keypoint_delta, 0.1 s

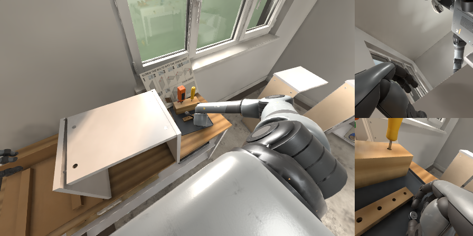R 148 756 528, -19 97 16, 65 0 76, 11, tips 17 27 108, 26 66 109, 6 44 75, -13 40 67. L -520 403 118, 71 50 49, -42 86 -28, 49, tips 17 -14 123, 27 -80 125, 6 -80 124, -13 -40 67. Base. Head -33 54. Camera 1519, 0 80 59, 100 0 0

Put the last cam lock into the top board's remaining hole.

R500500500505500506496499495t500504500i499494500m500500499r500500499 L500500500498504499502496501t500500500i500500500m500500500r500500500 B500500500
